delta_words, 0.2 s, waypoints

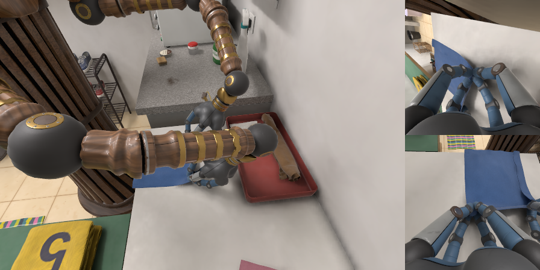R -60 564 328, -65 75 10, 55 37 75, 0, tips 0 -7 181, 11 1 183, -2 12 182, -12 3 180. L -69 572 508, -58 80 -12, 35 38 86, 5, tips 0 14 174, 12 -1 174, -2 -11 174, -10 3 173. Base. Camera 1419, -4 74 68, 100 5 0

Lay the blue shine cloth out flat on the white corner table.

R right 1 tipaway 0t500525484i463499474m502462473r533497477 L right 1 away 1 ccw 6 tipright 1 close 5t500489493i482501487m501518488r515497489 B500500500
